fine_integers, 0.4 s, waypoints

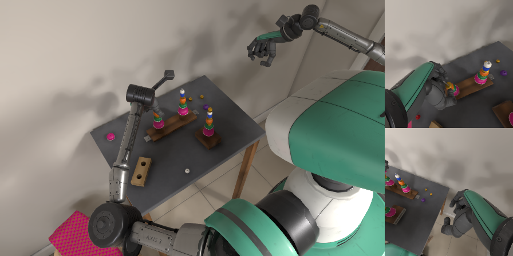R 515 -274 208, -12 41 -90, 99 0 -14, 17, tips 17 24 106, 17 69 108, 7 44 74, -10 40 66, -21 39 60. L 604 99 126, -12 -31 -94, -99 1 13, 15, tips 17 -26 106, 18 -68 108, 7 -43 72, -10 -41 63, -22 -39 58. Base. Camera 39 348 841, 48 -34 -81, -59 -81 -1
51531,-27437,20795,-19626,-19017,-2819,1730,1699,2421,10607,1718,6949,10754,666,4352,7396,-962,4042,6589,-2108,3944,5987,60415,9868,12572,20111,-19867,1865,1453,1734,-2589,10624,1752,-6765,10784,656,-4318,7222,-1004,-4144,6287,-2160,-3901,5782,0,0,0

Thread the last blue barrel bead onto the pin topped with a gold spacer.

51524,-27431,20801,-19626,-19019,-2823,1715,1693,2416,10606,1644,6976,10748,666,4355,7351,-967,4043,6558,-2087,3946,6001,61291,11841,13195,20794,-19196,2015,1323,1747,-2638,10625,1747,-6766,10779,656,-4321,7465,-1004,-4146,6478,-2135,-3903,5901,20,-4,-2
